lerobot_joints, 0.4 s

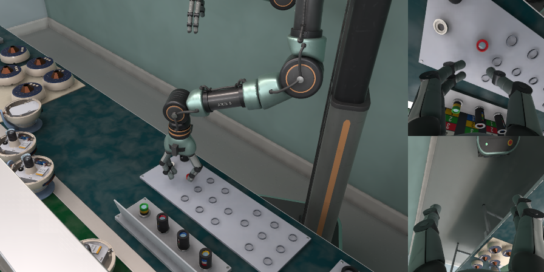R joints 6 0 109 0 -115 -90, 432 -238 266, 0 0 -100, 0 100 0, 126, tips 0 -75 146, 12 74 147, -12 74 147. L joints -11 16 83 16 -73 -9, 335 344 47, 0 0 -100, -99 13 0, 37, tips 0 28 145, 12 -27 146, -12 -26 146. Torso joints 931. Base. Camera 61 1229 893, 18 -77 -61, -97 -23 1
{"right_j1.pos": 5.7, "right_j2.pos": -0.1, "right_j3.pos": 108.8, "right_j4.pos": -0.2, "right_j5.pos": -114.6, "right_j6.pos": -90.1, "right_grip.pos": 100, "right_thumb_x.pos": 0.0, "right_thumb_y.pos": -74.9, "right_thumb_z.pos": 145.6, "right_index_x.pos": 11.5, "right_index_y.pos": 73.6, "right_index_z.pos": 146.7, "right_middle_x.pos": -11.5, "right_middle_y.pos": 73.6, "right_middle_z.pos": 146.7, "left_j1.pos": -10.7, "left_j2.pos": 15.8, "left_j3.pos": 83.0, "left_j4.pos": 16.0, "left_j5.pos": -72.6, "left_j6.pos": -9.3, "left_grip.pos": 29, "left_thumb_x.pos": 0.0, "left_thumb_y.pos": 27.6, "left_thumb_z.pos": 145.1, "left_index_x.pos": 11.5, "left_index_y.pos": -26.7, "left_index_z.pos": 146.4, "left_middle_x.pos": -11.5, "left_middle_y.pos": -26.3, "left_middle_z.pos": 146.3, "t1.pos": 931.4, "forward.pos": 0.0, "left.pos": 0.0, "turn_left.pos": 0.0}

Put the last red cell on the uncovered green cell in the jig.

{"right_j1.pos": 5.7, "right_j2.pos": -0.1, "right_j3.pos": 108.8, "right_j4.pos": -0.2, "right_j5.pos": -114.5, "right_j6.pos": -90.1, "right_grip.pos": 100, "right_thumb_x.pos": 0.0, "right_thumb_y.pos": -74.9, "right_thumb_z.pos": 145.6, "right_index_x.pos": 11.5, "right_index_y.pos": 73.6, "right_index_z.pos": 146.8, "right_middle_x.pos": -11.5, "right_middle_y.pos": 73.6, "right_middle_z.pos": 146.8, "left_j1.pos": -12.9, "left_j2.pos": 10.3, "left_j3.pos": 83.4, "left_j4.pos": 10.4, "left_j5.pos": -70.8, "left_j6.pos": -9.0, "left_grip.pos": 29, "left_thumb_x.pos": 0.0, "left_thumb_y.pos": 27.0, "left_thumb_z.pos": 145.0, "left_index_x.pos": 11.5, "left_index_y.pos": -26.8, "left_index_z.pos": 146.4, "left_middle_x.pos": -11.5, "left_middle_y.pos": -26.0, "left_middle_z.pos": 146.3, "t1.pos": 931.5, "forward.pos": 0.0, "left.pos": 0.1, "turn_left.pos": 0.0}
